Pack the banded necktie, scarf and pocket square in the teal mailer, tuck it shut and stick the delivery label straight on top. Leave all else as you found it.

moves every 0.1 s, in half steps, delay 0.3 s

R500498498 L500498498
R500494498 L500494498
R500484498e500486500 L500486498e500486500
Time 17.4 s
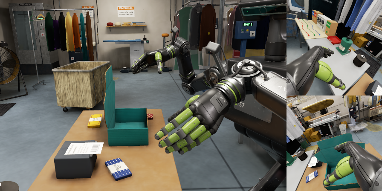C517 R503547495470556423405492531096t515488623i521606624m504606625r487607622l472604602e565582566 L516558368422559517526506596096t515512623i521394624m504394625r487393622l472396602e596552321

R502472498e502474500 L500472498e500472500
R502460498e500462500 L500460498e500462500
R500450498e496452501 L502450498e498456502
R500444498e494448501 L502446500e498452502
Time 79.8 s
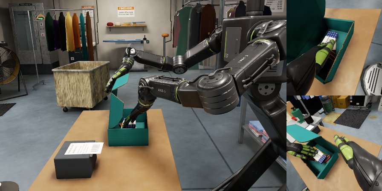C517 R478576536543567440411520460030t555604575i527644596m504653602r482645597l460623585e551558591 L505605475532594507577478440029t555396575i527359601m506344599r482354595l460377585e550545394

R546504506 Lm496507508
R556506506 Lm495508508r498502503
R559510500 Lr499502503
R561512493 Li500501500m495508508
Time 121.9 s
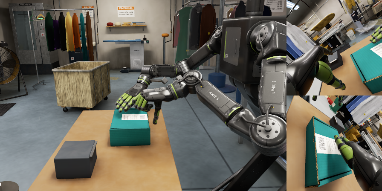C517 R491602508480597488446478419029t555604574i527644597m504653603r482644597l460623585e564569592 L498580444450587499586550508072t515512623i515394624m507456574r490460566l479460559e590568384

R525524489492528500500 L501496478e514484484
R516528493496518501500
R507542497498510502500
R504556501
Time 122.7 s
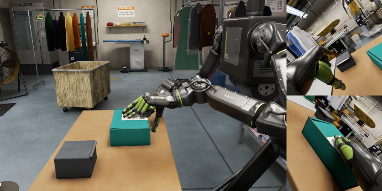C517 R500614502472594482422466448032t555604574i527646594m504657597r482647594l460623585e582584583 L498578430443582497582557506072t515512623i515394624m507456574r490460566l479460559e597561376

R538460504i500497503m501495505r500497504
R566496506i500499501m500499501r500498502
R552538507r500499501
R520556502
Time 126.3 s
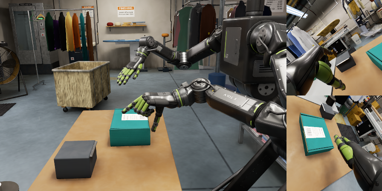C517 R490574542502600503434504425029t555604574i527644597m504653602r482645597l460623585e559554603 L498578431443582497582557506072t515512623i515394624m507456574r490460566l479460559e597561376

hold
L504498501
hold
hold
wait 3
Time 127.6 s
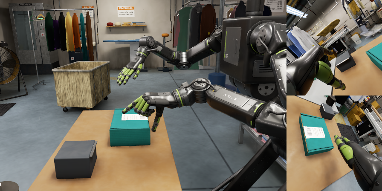C517 R490574542502600503434504425029t555604574i527644597m504653602r482645597l460623585e559554602 L498578431443582497582557506072t515512623i515394624m507456574r490460566l479460559e597561376

hold
hold
hold
hold
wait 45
done
